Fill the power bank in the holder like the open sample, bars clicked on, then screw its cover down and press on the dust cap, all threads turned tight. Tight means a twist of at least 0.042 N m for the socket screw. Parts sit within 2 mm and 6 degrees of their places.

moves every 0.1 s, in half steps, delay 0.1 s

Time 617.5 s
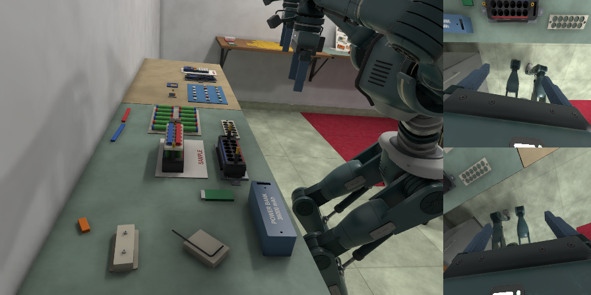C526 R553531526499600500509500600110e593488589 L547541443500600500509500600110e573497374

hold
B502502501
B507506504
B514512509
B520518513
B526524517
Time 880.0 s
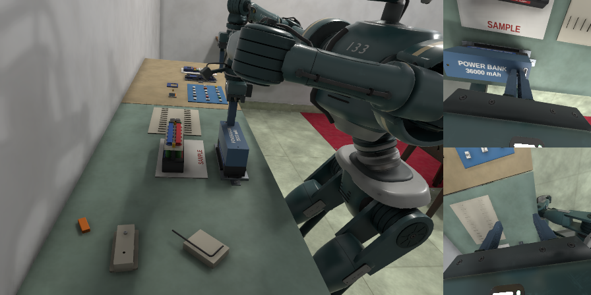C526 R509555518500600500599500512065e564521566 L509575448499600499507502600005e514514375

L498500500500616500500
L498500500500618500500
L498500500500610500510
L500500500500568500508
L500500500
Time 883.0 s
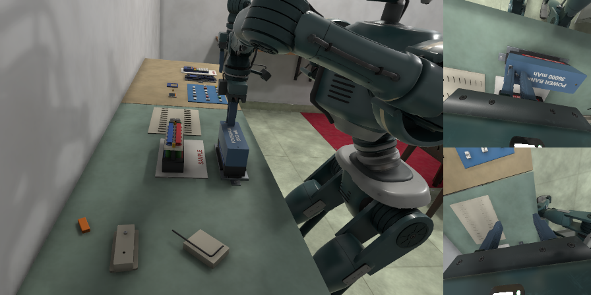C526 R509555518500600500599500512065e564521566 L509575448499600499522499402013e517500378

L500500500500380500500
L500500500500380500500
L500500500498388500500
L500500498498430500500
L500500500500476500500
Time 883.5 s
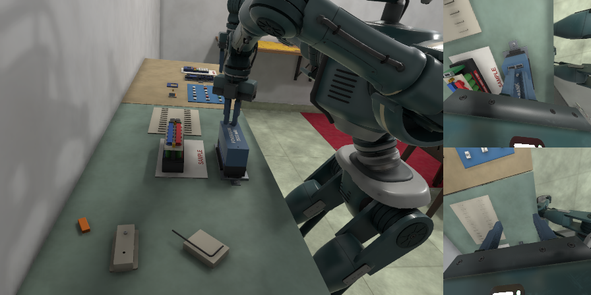C526 R509555518500600500599500512065e564521566 L509575448499600499597500476013e519494380

hold
hold
L500500500500500500487
hold
hold
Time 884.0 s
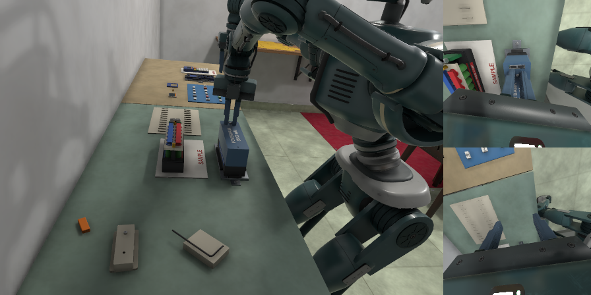C526 R509555518500600500599500512065e564521566 L509575448500600499599500486007e520493381

hold
L498500500500526500500
L498500500500570500500
L498500500500600500500
L498500500500610500500
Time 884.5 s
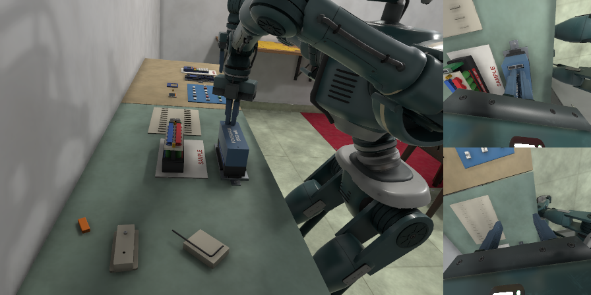C526 R509555518500600500599500512065e564521566 L509575448500600499593500463005e519495380

L498500500502610500500
L498500500502610500500
L500500500500610500500
L500500500500610500500
L500500500500610500500
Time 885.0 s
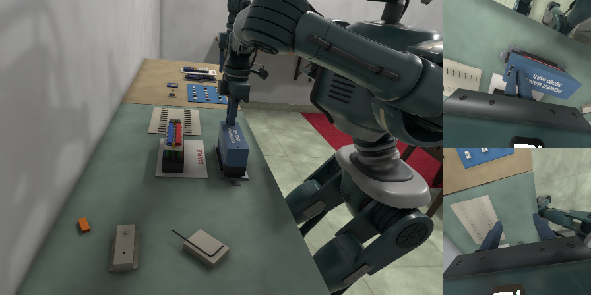C526 R509555518500600500599500512065e564521566 L509575448499600499515499401005e516501377

L500500500500610500500
L500500500502610500500e497512495
L500500500502610500500
L500500500500612500500
L500500500500612500500
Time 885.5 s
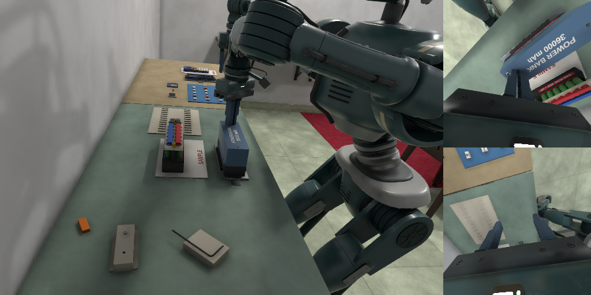C526 R509555518500600500599500512065e564521566 L509575448499600499423499436005e515506376

L500500500500612500500
L500500500500610500500
L500500500500610500500
L500500500500610500500
L500500500500610500500
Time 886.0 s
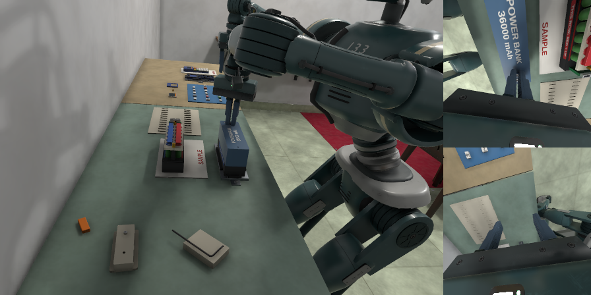C526 R509555518500600500599500512065e564521566 L509575448499600499406500535005e514511375

L500500500500612500500
L500500500500612500500
L500500500500612500500
L500500500500610500500
L500498500500610500500
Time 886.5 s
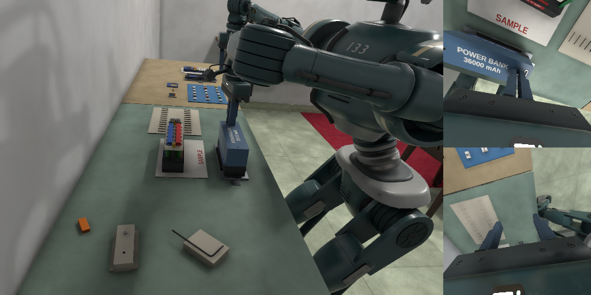C526 R509555518500600500599500512065e564521566 L509576448499600499483501599005e514514375

L500498500500610500500
L500498500500612500500e500500500
L498498500500612500500
L498498500500612500500
L498498500500586500510
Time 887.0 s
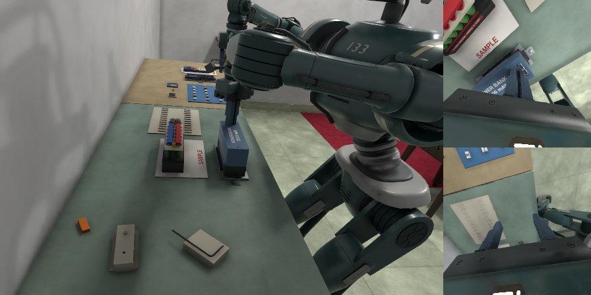C526 R509555518500600500599500512065e564521566 L509576448499600499576501565005e514516375

L500498500500540500507
hold
hold
hold
hold
L500502500500474500500
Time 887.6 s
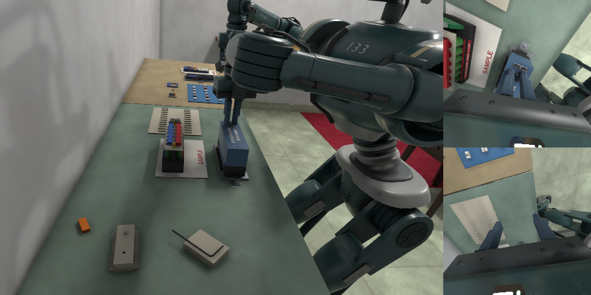C526 R509555518500600500599500512065e564521566 L509575448499600499595501531012e514516375

L500502500498426500500
L500500500498394500500
L500500500500382500500
L500500500500380500500
L500500500500380500500
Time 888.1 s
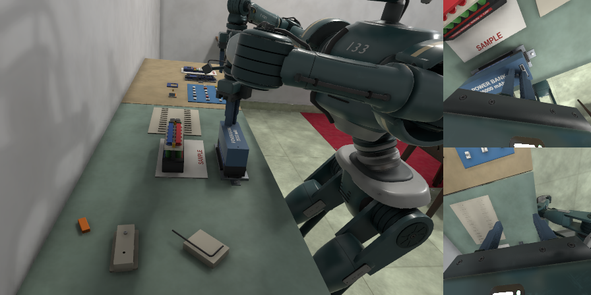C526 R509555518500600500599500512065e564521566 L509575448500600499544501590012e514515375

L500500500500382500500
L500500500500380500500e502484500
L500500500500380500500
L502500502500382500500
L500500500500380500500
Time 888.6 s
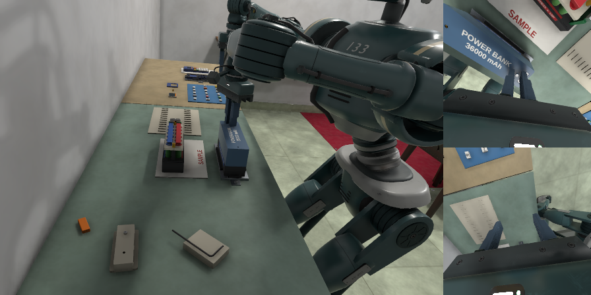C526 R509555518500600500599500512065e564521566 L509575448500600499438501579012e514512375

L500500500500380500500
L500500500500380500500
L500500500500380500500
L500498500498382500500
L500498500500382500500e505478507
